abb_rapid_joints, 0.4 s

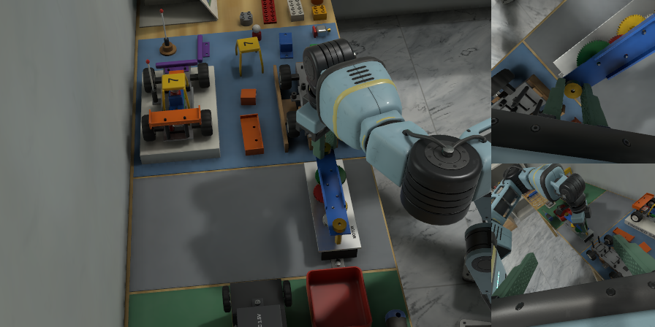R joints 107 30 -30 123 -82 80 16, 409 -38 1157, 15 87 -48, 97 -22 -10, 110. L joints -44 127 76 112 -84 84 -155, 485 257 873, 0 0 -100, 54 84 0, 24. Torso joints 331. Base. Camera 373 1171 1887, 18 -63 -75, -97 -23 -5
T_ROB_R: MoveAbsJ [107.4,30.3,-29.8,122.8,-81.9,80.2,16.1], vmax, fine, tool0;
T_ROB_R: g_MoveTo 110.0;
T_ROB_L: MoveAbsJ [-44.5,126.9,76.4,112.1,-83.6,84.2,-155.0], vmax, fine, tool0;
T_ROB_L: g_MoveTo 23.8;
Set_torso [331.0];
Set_base [0.0,0.0,0.0];

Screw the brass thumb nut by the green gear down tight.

T_ROB_L: MoveAbsJ [-43.5,127.2,75.1,111.8,-83.3,83.5,-133.1], vmax, fine, tool0;
T_ROB_L: g_MoveTo 37.6;
Set_base [-0.1,0.0,0.0];
